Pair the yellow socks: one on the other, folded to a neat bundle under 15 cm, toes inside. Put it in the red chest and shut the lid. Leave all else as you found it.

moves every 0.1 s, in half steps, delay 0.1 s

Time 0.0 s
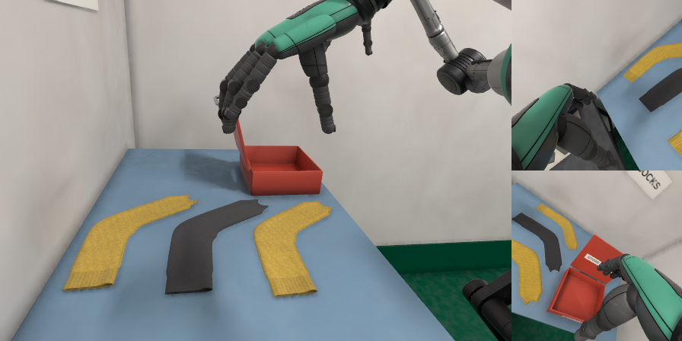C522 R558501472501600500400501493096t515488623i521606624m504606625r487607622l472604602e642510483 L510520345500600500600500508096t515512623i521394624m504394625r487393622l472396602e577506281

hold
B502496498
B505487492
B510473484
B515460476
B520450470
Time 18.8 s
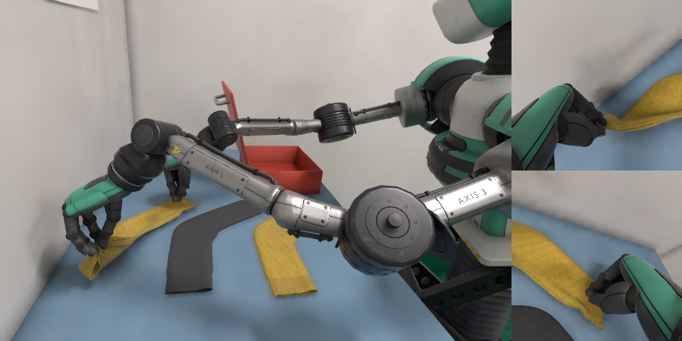C522 R459592436495600502409495541000t515545624i524547625m505547625r487547622l472549610e557547470 L440580367495600500600505507000t513460624i522452625m503450626r488453622l473451609e544550337

R500452500i496479489
R501482502
Rt502496502i500503501m500503500r500504500l500504500
R500498500
hold
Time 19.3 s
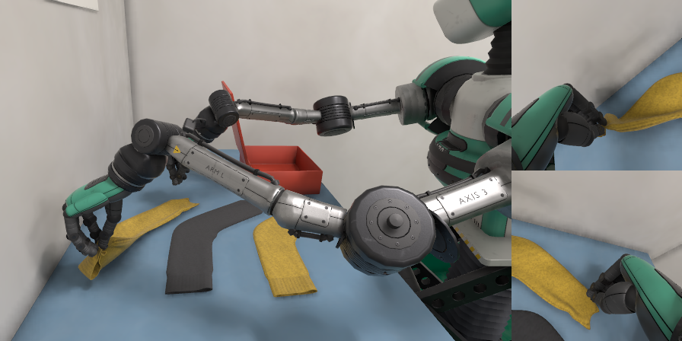C522 R459582436495600502409495541000t513546623i522549625m504548625r487547622l472549610e556544471 L440581367495600499600505507000t513460624i522452625m503450626r488453622l473451609e544551337

Rt501504498i499496498m500500499
Rt501503498i499496499
Rt501501499i500497499m499500500
Rt501500499i500498499
hold
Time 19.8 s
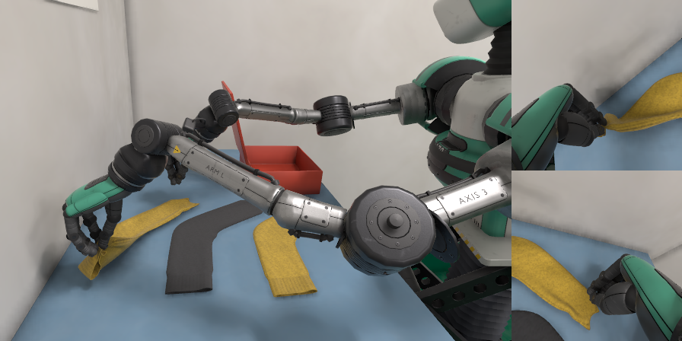C522 R459582436495600502409495541000t514545623i522552626m504550625r487551622l472553610e556544471 L440581367495600499600505507000t513460624i522452625m503450626r488453622l473451609e544551337

hold
R505508496500504500500
R511518492500508500500t500497500i500502500m500504500r500503500l500503500
R514524489502510499500t500489501i501509501m499510501r500508500l500509500
R513524491502510499500t500483501i501512501m499512501r500513500l500512500
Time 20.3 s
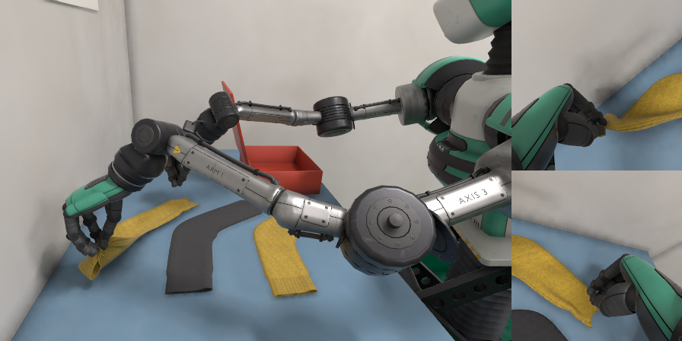C522 R460584436495600502410495544000t514544623i522552626m503550625r487551622l472553610e556545470 L440581367495600499600505507000t513460624i522452625m503450626r488453622l473451609e544551337

R514524492500512500500t500485501i500513501m500512501r500509499l500508500
R512526493500512500500t500492500i499508500m501508500r500508500l501507500
R510530493t501497500
R506538495i499501499
R503540498
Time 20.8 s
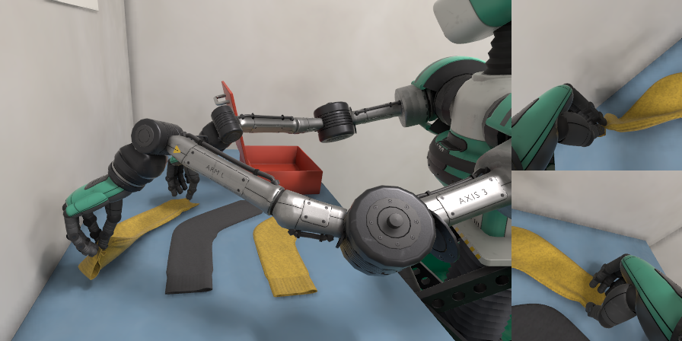C522 R463590434496600503414495551023t514527624i522566626m503566626r487565622l473567610e557548468 L440581367495600499600505507000t513460624i522452625m503450626r488453622l473451609e544551337

R500538500t500500501i499499500m500499500
R502536499t501501501i499499500m501499500
R503532500
R500518500
R501510502
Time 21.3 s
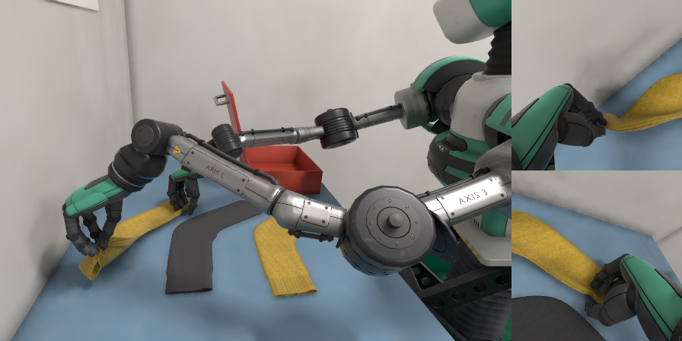C522 R463600433496600503414495551023t515528625i521566626m504565626r487566622l473567610e558551466 L440581367495600499600505507000t513460624i522452625m503450626r488453622l473451609e544551337

hold
hold
R498510501500502500500
hold
Rm499500500
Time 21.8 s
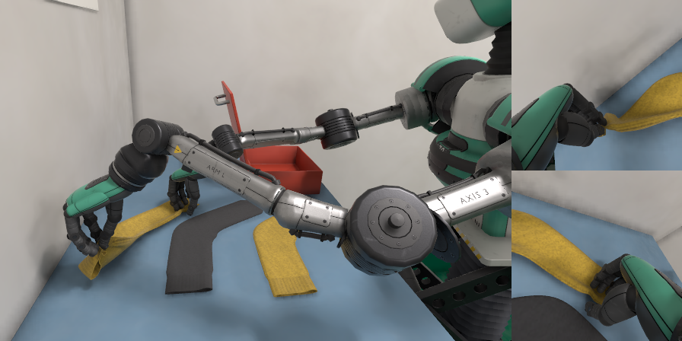C522 R463600433496600503414495552022t514528624i521565626m504565626r487566622l473567610e558551466 L441580367495600499600505507000t513460624i522452625m503450626r488453622l473451609e544551337

Rt501505500i500494500m500494500r500495500l500495500
R495510504
R494510505t501506500i500494500m500494500r500494500l500494500
R493510508t501507500i500494500m500494500r500494500l500494500
R493510508t501507500i500494500m500494500r500495500l500494500
R493510508t501508499i500493499m500494499r500494500l500494500
